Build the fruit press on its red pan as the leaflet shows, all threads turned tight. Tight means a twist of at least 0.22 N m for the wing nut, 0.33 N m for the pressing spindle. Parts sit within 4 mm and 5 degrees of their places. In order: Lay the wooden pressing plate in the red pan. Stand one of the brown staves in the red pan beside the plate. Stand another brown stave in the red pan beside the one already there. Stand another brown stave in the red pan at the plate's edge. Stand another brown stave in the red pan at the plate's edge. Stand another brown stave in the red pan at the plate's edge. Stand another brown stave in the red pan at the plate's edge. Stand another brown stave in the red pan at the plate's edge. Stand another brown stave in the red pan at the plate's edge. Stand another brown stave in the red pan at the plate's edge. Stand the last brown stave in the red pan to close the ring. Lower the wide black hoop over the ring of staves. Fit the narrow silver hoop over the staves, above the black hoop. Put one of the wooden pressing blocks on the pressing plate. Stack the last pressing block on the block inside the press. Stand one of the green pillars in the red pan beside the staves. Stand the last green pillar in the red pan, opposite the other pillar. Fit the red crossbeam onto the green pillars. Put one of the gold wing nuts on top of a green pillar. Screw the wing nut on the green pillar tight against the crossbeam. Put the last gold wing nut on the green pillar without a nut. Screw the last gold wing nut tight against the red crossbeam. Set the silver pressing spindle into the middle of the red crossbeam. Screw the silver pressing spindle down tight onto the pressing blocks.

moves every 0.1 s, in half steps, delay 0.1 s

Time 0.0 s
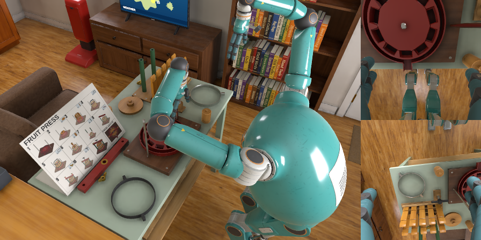C546 R567679544499600500449499414126t500425646i512574647m488574647e635649552 L501731497500600499551501586126t500575645i512426647m488426647e487683426

hold
R502494499e504488491 L500494500
R504480498501500502500e513464473 L500478500501500502500e501494502
R503462496e520440459 L502458499e504486503
R503448496501500502500e516430456 L502448499501500502500e509470500
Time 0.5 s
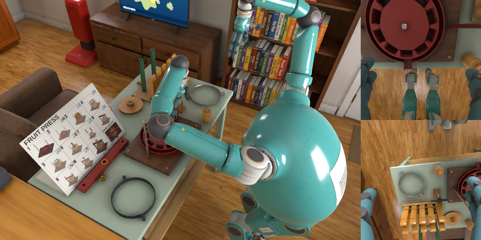C546 R567676544499600500449499414126t500425646i512574647m488574647e636646550 L501728497500600499551501586126t500575645i512426647m488426647e487682426

R504440498501500502500e511436468 L502440499501500502500e513458500
R504450498e508448485 L502448499e514460497
R502456499e505452493 L500454500e516460496
R500460500e504454496 L500460500e518458495
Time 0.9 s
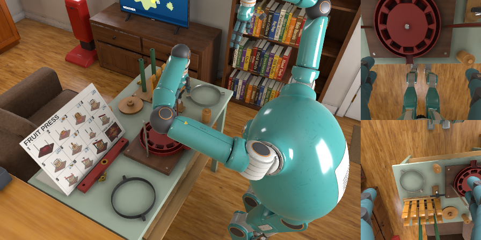C546 R568663543498600501449499414126t500425646i512574647m488574647e639632543 L502715497499600500551501586126t500575645i512426647m488426647e490674426

R500458500e503456496 L500458500e522456495
R500464500e501460502 L500464500e525460496
R496474502e497464504 L498476501e527466495
R490490507499500498500e493472504 L497494504499500498500e526478498
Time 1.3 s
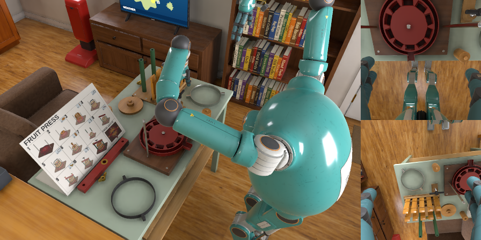C546 R568654543498600501449499414126t500425646i512574647m488574647e639623542 L501706497499600500551501586126t500575645i512426647m488426647e495665425

R488506508498500496500e487492506 L496512502498500496500e513500503
R491510504
L498506501
hold
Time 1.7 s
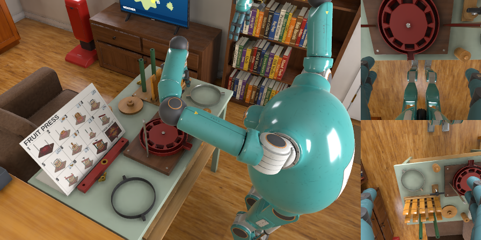C546 R566656544500600500449500414126t500425646i512574647m488574647e637619543 L501708497501600499551501586126t500575645i512426647m488426647e498664425

R505494497
E504503
E520514
E541529
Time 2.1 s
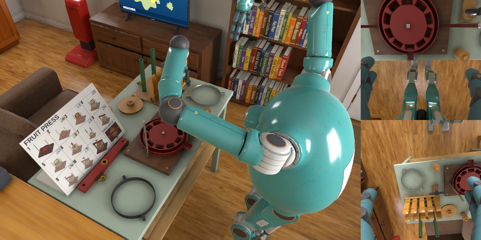C546 R567655544499600500449500414126t500425646i512574647m488574647e637619543 L501707497500600499551501586126t500575645i512426647m488426647e498663425

E553536
E545530
hold
hold
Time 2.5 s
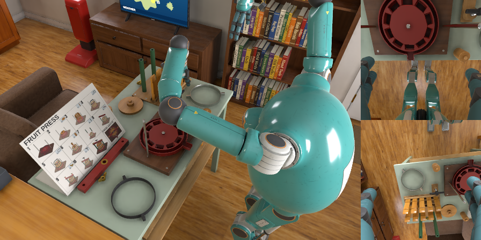C546 R567655544499600500449500414126t500425646i512574647m488574647e637620543 L501707497500600499551501586126t500575645i512426647m488426647e498663425

hold
hold
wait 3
R500498502
R503496505498502500500
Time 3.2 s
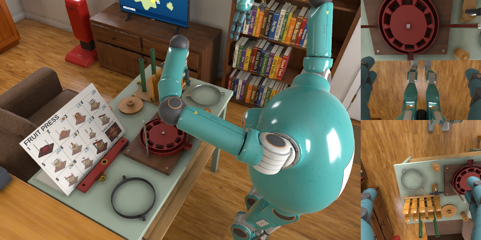C546 R566655544499600500449500414126t500425646i512574647m488574647e637619543 L501707497500600499551501586126t500575645i512426647m488426647e498663425

R505496513499506502500
R509494520499508506500
R513490528500512508500e523502503
R519488536498516509500e527502502
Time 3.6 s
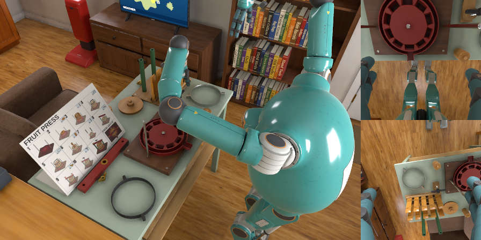C546 R567654547497600499446498416126t500425646i512574647m488574647e639620544 L501707497500600499551501586126t500575645i512426647m488426647e498663425

R523486544496518509500e532506506
R527486551495522512500e535510510
R531488558495524514500e542514512
R536494563493526514500e543520516
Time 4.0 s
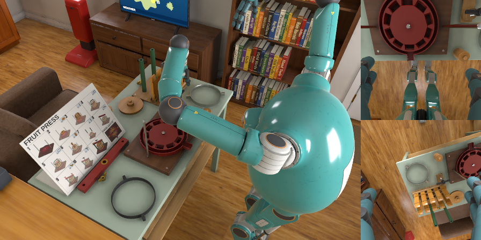C546 R573651558488599497433490426126t500425646i512574647m488574647e646621545 L501707497500600499551501586126t500575645i512426647m488426647e498663425

R539494569492528516500e547522515
R542500572490528517500e545528518
R545508574488528517500e546534522
R545516575483530516500e543538525
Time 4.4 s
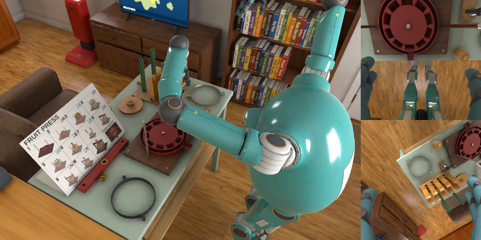C546 R581651572475597493422476443126t500425646i512574647m488574647e656627549 L501707497500600499551501586126t500575645i512426647m488426647e498663425

R543524576481530517500e539542525
R539536575481528515500e533546527
R534548572478528512500e526552531
R527556568478526512500e522554532
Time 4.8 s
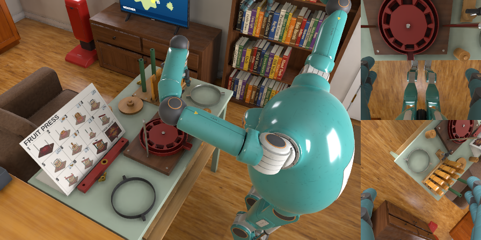C546 R590658589461591486416459466126t500425646i512574647m488574647e665636555 L501707497500600499551501586126t500575645i512426647m488426647e498663425

R518568564476524510500e514558534
R507574556475520508500e505558536
R496580550477518506500e494558536
R485588547480514503500e485562539
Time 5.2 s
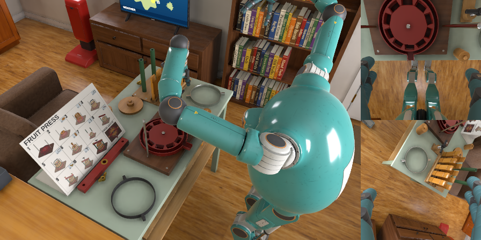C546 R593673601452584477415448489126t500425646i512574647m488574647e668649562 L501707497500600499551501586126t500575645i512426647m488426647e498663425

R472596544483508498500e469564541
R460598537488502495500e456560540 L500498500
R446594525492498492500e442552539
R438590515495496489500e436542532
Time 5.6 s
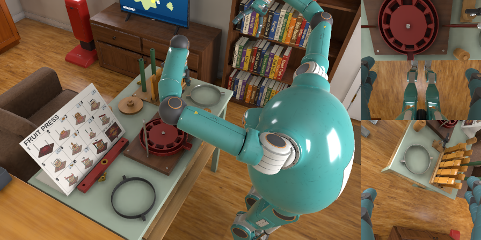C546 R585694610453582469414450499126t500425646i512574647m488574647e661662571 L501708497500600499551501586126t500575645i512426647m488426647e498663425

R429576505499492488500e430532525
R425570498503488485500e421526521
R422558492506488482500e419518514
R423542488510486483500e419506507
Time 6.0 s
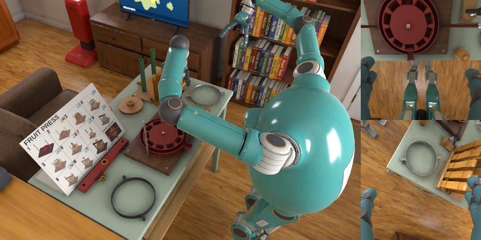C546 R572709610462586465410458494126t500425646i512574647m488574647e645671577 L501707497500600499551501586126t500575645i512426647m488426647e498663425

R426532485513486485500e422496502
R431524486517486484500e423490498
R435514487519488483500e426486493
R439502488519488485500e433480487
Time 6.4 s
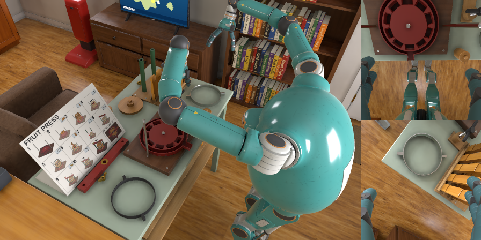C546 R554717607479594472406473478126t500425646i512574647m488574647e627671578 L501707497500600499551501586126t500575645i512426647m488426647e498663425

R448496490519488487500e439478486
R453492491519490487500e445478485
R459486493520492489500e453476485
R466484496518492491500e461480485
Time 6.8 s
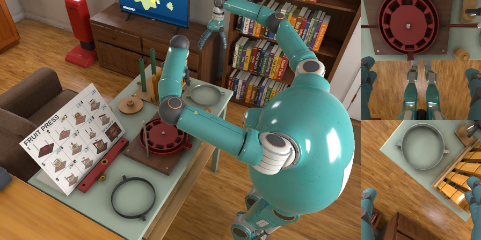C546 R543716605491598485406487468126t500425646i512574647m488574647e613666575 L501707497500600499551501586126t500575645i512426647m488426647e498663425

R470480497515492494500e467480483
R477486497513494495500e472482486
R481488498511496495500
R487490499507498496500
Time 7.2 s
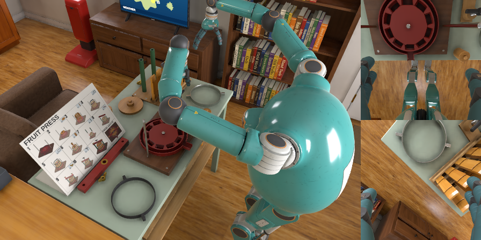C546 R537712605496600496408495462126t500425646i512574647m488574647e606662572 L501707497500600499551501586126t500575645i512426647m488426647e498663425

R494492499506500499500
R498498500502500500500
hold
hold
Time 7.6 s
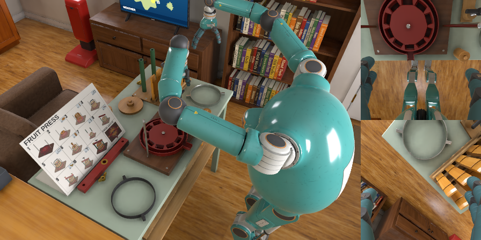C546 R536711605498600499408497461126t500425646i512574647m488574647e603661571 L501707497500600499551501586126t500575645i512426647m488426647e498663425

hold
Rt500503500i500497500m500497500 L497486478500496500500
R502500500502500500500t500512500i500489500m500489500 L492472450500494500500
Ri500488500m500488500 L484466419500490500500e487466421
Rt500510499i500489499m500489499 L481470398500488500500e488464398
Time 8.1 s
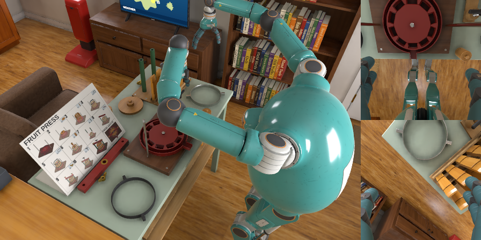C546 R536711605498600499408498461121t500430646i512569647m488569647e603661571 L500704492500600499549501587126t500575645i512426647m488426647e497661420

Rt500507499i500490499m500490499 L481474387500488500500e489478389
Rt500506500i500489500m500489500 L482478385500488498500e493494388
Rt500506500i500488500m500488500 L480476385500486498500e504492388
Rt500506500i500487500m500487500 L480476385500486500500
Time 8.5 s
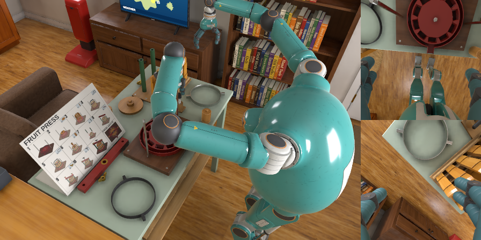C546 R536711605498600500408498461095t500442645i512554646m488554646e604661571 L496698469500600500541500591126t500575645i512426647m488426647e494656396

Rt500508500i500489500m500489500 L480476385500488500500
Rt500508500i500495500m500495500 L480478385498488499500
Rt500509500i500496500m500496500 L481476387498486499500
Rt500509500 L480476385500486500500
